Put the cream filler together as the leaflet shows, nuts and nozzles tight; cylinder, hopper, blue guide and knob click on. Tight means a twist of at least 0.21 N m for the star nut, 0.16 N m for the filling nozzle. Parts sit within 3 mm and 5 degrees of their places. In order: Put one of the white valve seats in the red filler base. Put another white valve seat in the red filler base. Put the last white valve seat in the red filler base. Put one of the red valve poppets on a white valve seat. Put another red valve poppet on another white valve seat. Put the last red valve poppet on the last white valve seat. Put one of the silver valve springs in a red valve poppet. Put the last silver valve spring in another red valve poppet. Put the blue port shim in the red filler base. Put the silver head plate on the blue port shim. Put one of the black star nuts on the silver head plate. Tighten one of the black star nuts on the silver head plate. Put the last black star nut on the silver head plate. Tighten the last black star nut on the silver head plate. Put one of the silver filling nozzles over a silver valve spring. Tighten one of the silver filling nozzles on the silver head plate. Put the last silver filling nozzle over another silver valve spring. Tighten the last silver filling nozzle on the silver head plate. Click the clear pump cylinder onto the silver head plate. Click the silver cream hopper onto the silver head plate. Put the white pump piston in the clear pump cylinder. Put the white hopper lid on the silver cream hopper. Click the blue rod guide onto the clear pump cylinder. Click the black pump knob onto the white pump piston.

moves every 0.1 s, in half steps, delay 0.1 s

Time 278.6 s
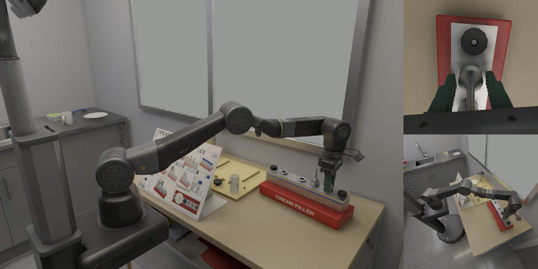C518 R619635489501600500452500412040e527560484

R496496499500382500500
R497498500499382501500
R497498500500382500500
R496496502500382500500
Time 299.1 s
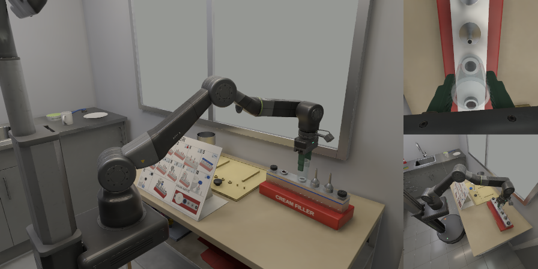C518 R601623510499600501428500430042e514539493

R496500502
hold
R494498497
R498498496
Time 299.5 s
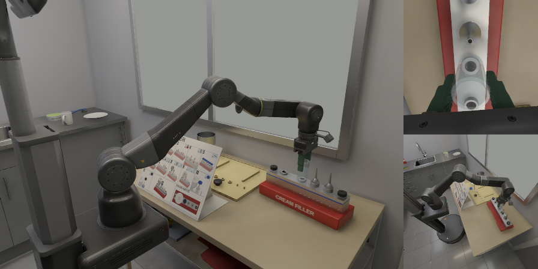C518 R601623510499600501428500430042e514539493

hold
R501498499
R501498501
R499498504
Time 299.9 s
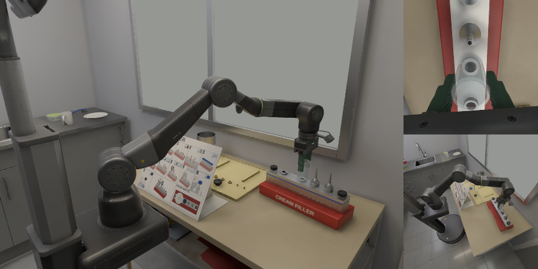C518 R601623510498600501428500430042e514540493

R496498504
R492498500
R491498497
R494498494
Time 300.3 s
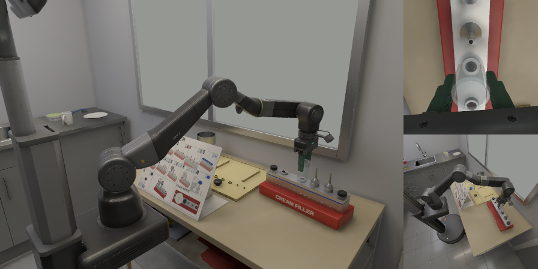C518 R601624510499600501428500430042e513538493

R498498496
R499500499
R499502501
R499504501
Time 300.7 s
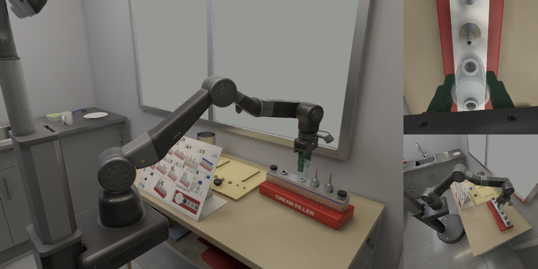C518 R601624510499600501428500430042e514539493

R497506500
R497506500
hold
hold
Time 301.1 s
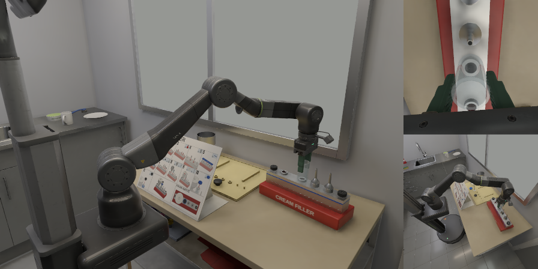C518 R601624510499600501428500430042e514540493

R497500500
R497492500
R497486500
R496482499
R496486499
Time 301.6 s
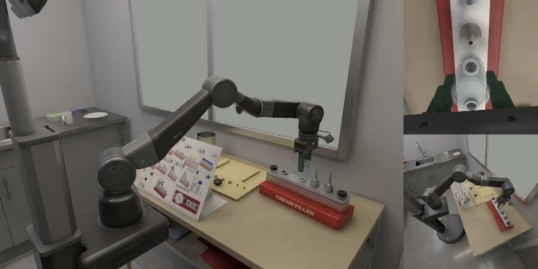C518 R601623510499600501428500430042e514539493

hold
hold
hold
R496496502499500499500
R494494503
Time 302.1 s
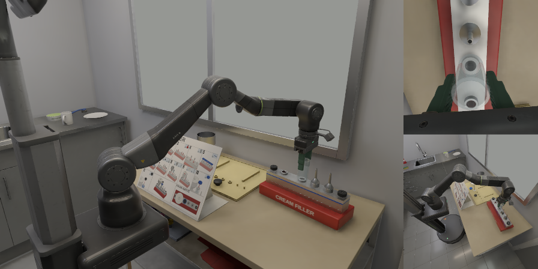C518 R601622510499600501428500430042e513538493

R494498503499500499500
R496502502
R497502500
R500500500
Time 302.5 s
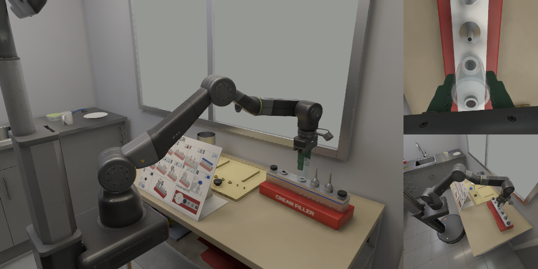C518 R601622510500600500428500430042e513538494

hold
R497498503
R494496503
R493496502
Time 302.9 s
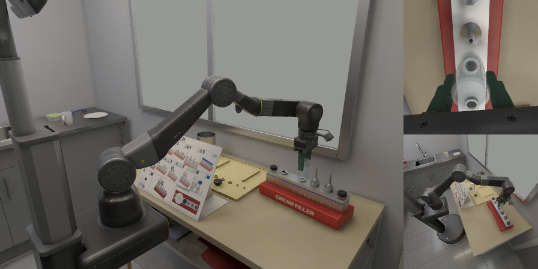C518 R601622510500600500428500430042e513539494

R494498500
R494498497
R497498497
R500498497500500500500
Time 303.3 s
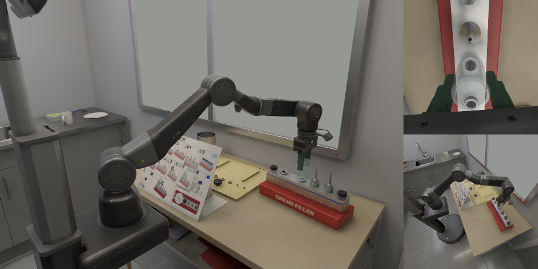C518 R601623510500600500428500430042e513538493

R499500499
R497502503
R497504503
R496504502
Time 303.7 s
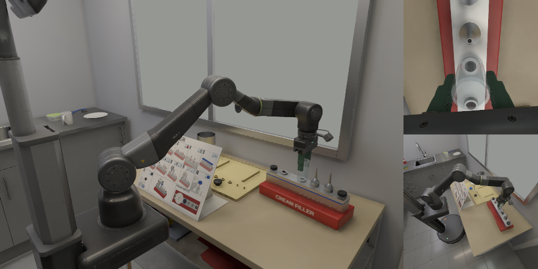C518 R601623510500600500428500430042e513539494

R497504500
R497504500
hold
hold
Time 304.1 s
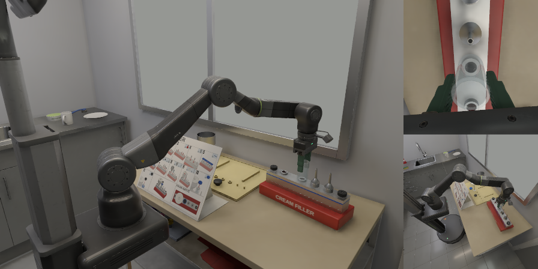C518 R601624510500600500428500430042e514539494

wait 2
R497504500
R497508500
R497512500
R497518500
R497522500
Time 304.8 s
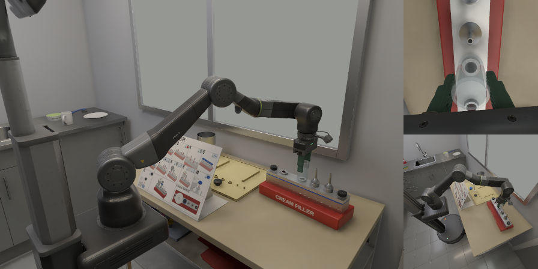C518 R601625510500600500428500430042e514539494

R497524500
R496524502
hold
R496520502
R496514502
R496510502
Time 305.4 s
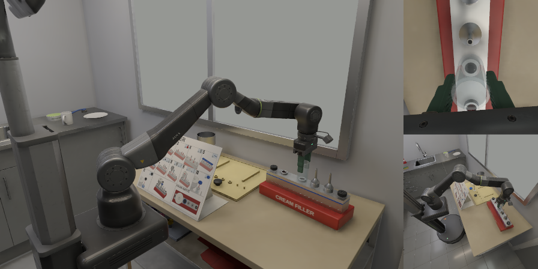C518 R601625510500600500428500430042e514540494

R496504502
R496500502
R496496502
R496494502
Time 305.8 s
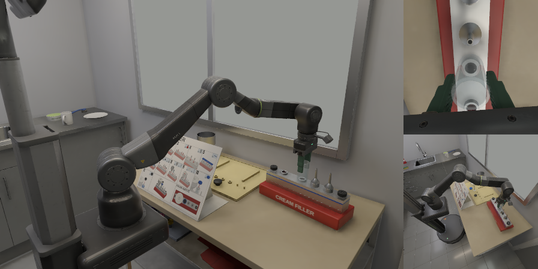C518 R601625510500600500428500430042e514539494

hold
hold
R496494502500500500514
hold
hold
